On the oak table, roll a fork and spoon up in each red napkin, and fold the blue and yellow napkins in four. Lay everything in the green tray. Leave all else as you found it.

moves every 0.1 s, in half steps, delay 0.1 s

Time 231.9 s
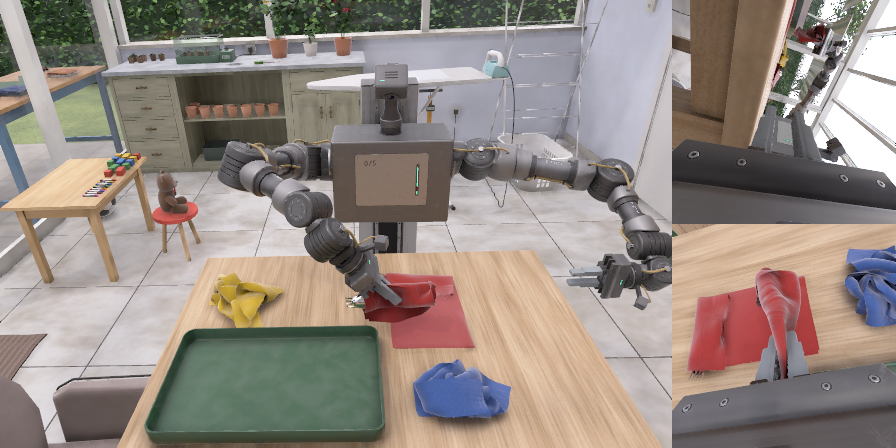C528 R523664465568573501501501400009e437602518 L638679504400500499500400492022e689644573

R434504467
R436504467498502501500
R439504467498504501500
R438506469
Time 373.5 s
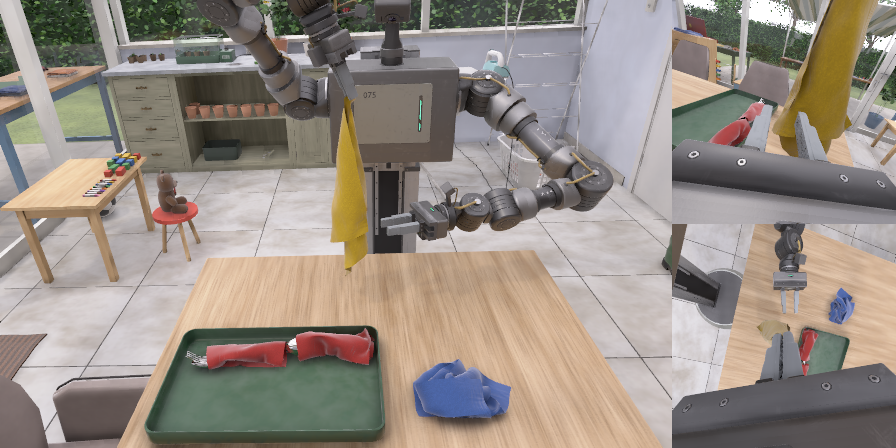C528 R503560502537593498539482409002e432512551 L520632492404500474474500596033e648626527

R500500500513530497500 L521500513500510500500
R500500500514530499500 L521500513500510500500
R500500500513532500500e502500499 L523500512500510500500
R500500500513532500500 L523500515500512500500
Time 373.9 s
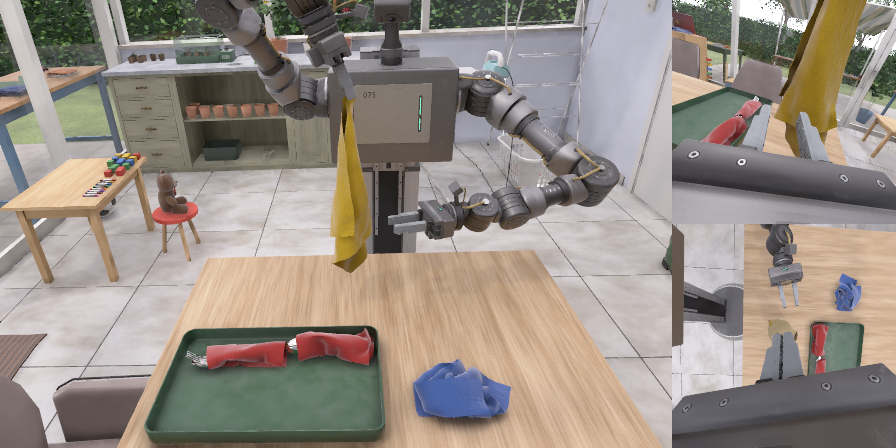C528 R503560502538593498521489403002e432513549 L524632495402500479479500598034e651624528

R500500500513532500500 L521500516500512500504
R498500501513530500500 L518500516500512500500e517482504
R500500500513532500500 L518502516500512500505e517482504
R500500500512532498500e498498504 L520502515500512500500
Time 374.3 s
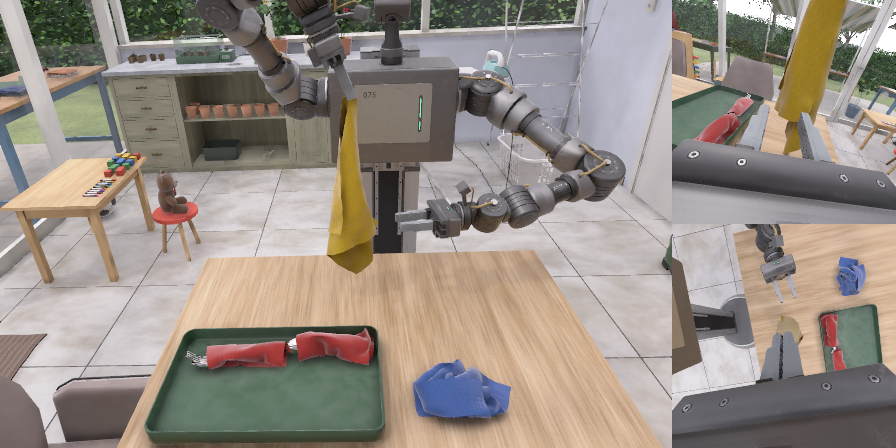C528 R503560502537593498500498400002e432513549 L528632498401500487487500599039e655621530

R500500500512532498500 L520502517500510500500
R498498501512532498500e499496506 L516500516500510500500
R498498501514530499500 L511500514500508500500
R500500500514530499500 L508502509500506500500
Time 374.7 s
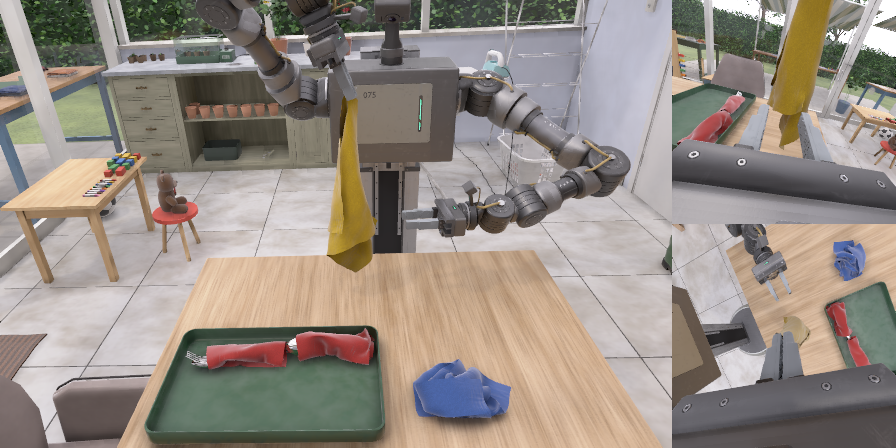C528 R503560502538593497478506403002e432513549 L532632501400500494494500600039e658619531

R500502500513530500500 L506502508500506500500
R500500500510528500500
R500500500510524500500e499496506
R500500500507520499500
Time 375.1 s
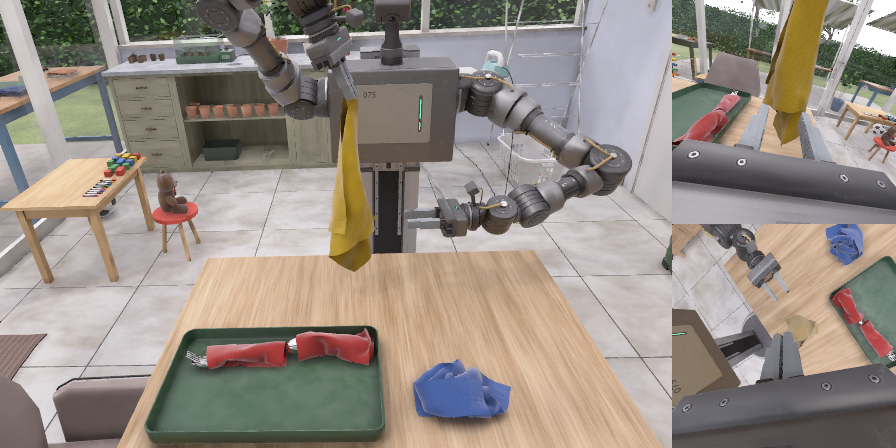C528 R503560502537593498459514410002e432513548 L533632502400500497497500600039e659618531

R500500500506514501500e500492510
hold
hold
hold
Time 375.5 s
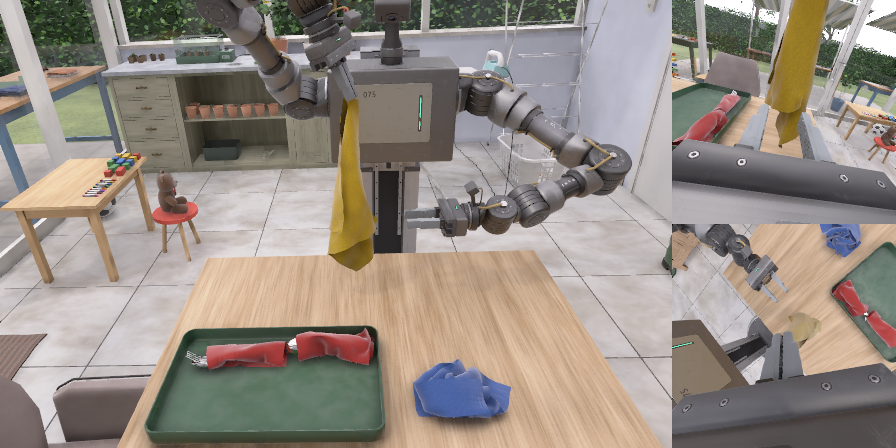C528 R503560502537593498452517414002e432512549 L533632502400500497497500600039e659618531

hold
hold
hold
hold
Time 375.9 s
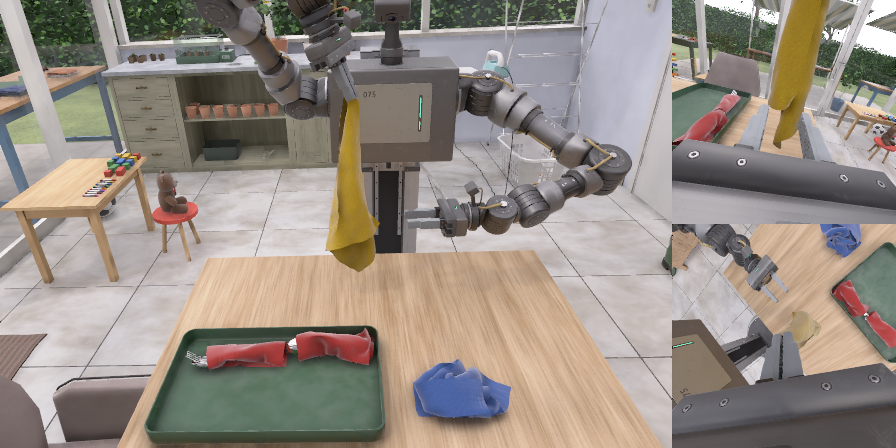C528 R503560502537593498452517414002e432512549 L533632502400500497497500600039e659618531

hold
hold
hold
hold
hold
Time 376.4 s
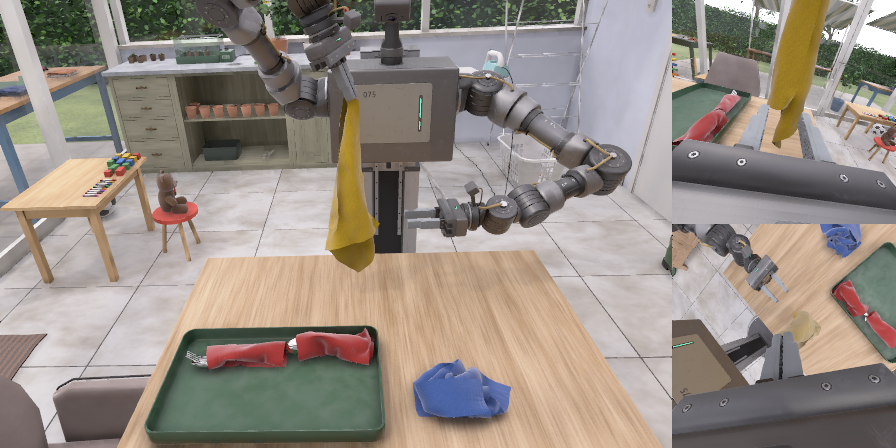C528 R503560502537593498452517414002e432512549 L533632502400500497497500600039e659618531

hold
hold
hold
hold
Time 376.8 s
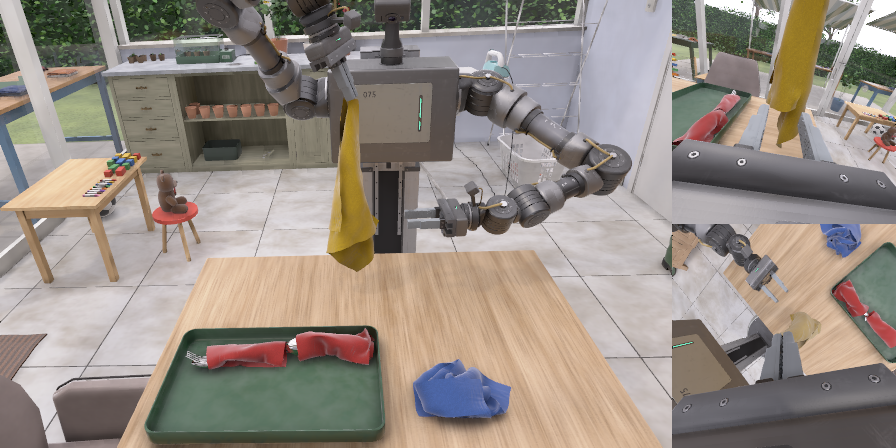C528 R503560502537593498452517414002e432512549 L533632502400500497497500600039e659618531

hold
hold
hold
hold
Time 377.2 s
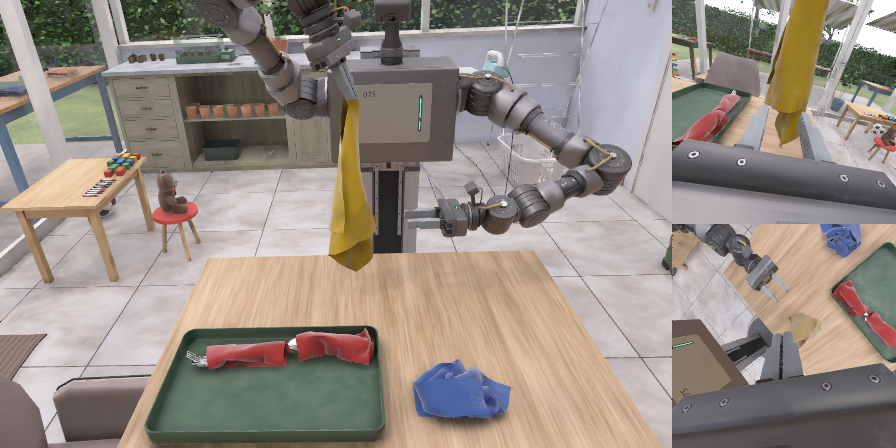C528 R503560502537593498452517414002e432512549 L533632502400500497497500600039e659618531

R499500498503506500500 L500500500500496500500
R499500496504512499500 L500500497500494500500
R498500491506516501500 L502498496500492500500
R498498488507520499500 L501498494500490500500
R498498488508524501500 L501500494500488500500
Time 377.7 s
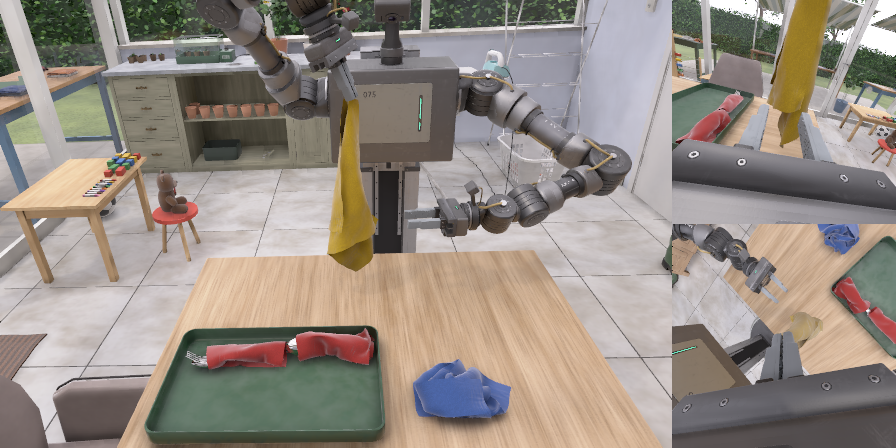C528 R503560502537593498447519417002e433512549 L533632502400500494494500600039e659618532

R500500487510526500500 L501502494500486500497
R499500486510526502500e516492500 L501500494500486500500
R499500486511526501500e516488507 L501500494500486500500
R500500487510526502500 L501500492500486500500
